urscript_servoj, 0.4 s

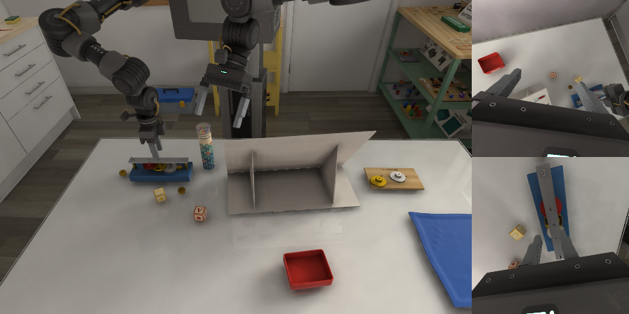R joints 81 20 -113 104 -67 -15 68, 446 -152 120, 1 0 -100, -97 -25 -1, 35. L joints 102 24 -102 127 -74 -31 -7, 530 116 349, 56 -18 -81, -30 -95 0, 110. Torso joints 826. Base. Camera 1126 356 758, -72 -24 -65, -27 96 -5
servoj([1.4076, 0.3523, -1.9666, 1.8084, -1.1635, -0.2601, 1.1826]) # right
rq_move(175) # right
servoj([1.7786, 0.4260, -1.7727, 2.2124, -1.2981, -0.5390, -0.1191]) # left
rq_move(0) # left
set_torso([0.826])
set_base([0.000, 0.000, 0.0000])

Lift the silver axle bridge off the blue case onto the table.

servoj([1.3792, 0.3819, -1.9778, 1.8133, -1.1455, -0.2877, 1.1739]) # right
servoj([1.7794, 0.4252, -1.7732, 2.2135, -1.2994, -0.5390, -0.1167]) # left
